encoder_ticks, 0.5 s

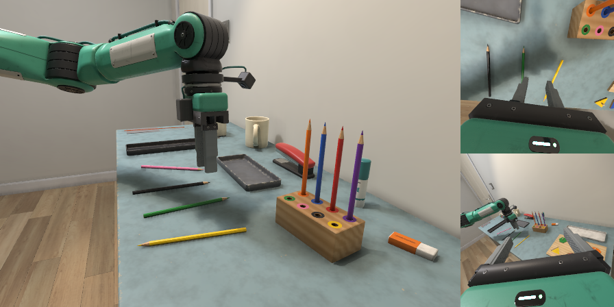R joints 17 37 42 114 -86 91 -25, 507 -474 1104, 73 65 -22, 65 -76 -7, 110. L joints 75 8 -71 67 74 -94 -123, 685 -24 882, -1 -10 -99, 2 -99 10, 38. Torso joints 574. Camera 552 -484 1050, 34 89 -30, 93 -36 0
2244,2473,2522,3343,1069,3081,1769,110,2906,2142,1236,2813,2888,976,646,38,574

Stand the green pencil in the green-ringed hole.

2243,2473,2523,3343,1070,3081,1768,110,2898,2105,1228,2657,2943,882,593,38,574
